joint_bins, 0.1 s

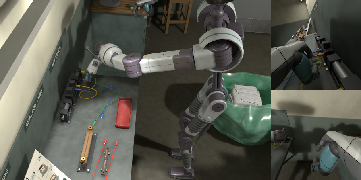R joints 53 102 -52 128 76 -35 61, 517 -426 331, 11 42 -90, 97 -25 0, 11, tips 24 36 134, 26 81 135, 9 54 93. L joints 81 3 -100 56 40 -108 160, 810 44 64, 35 24 -90, 14 -97 -21, 0, tips 25 -44 133, 27 -71 135, 9 -55 79. Torso joints 555. Base. Camera 327 1558 1464, 7 -73 -68, -99 -14 5

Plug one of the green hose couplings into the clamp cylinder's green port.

128 128 128 128 128 128 128 24 128 128 128 128 128 128 128 128 128 128 128 128 127 128 128 128 0 128 128 128 128 128 128 128 128 128 128 128 128 128
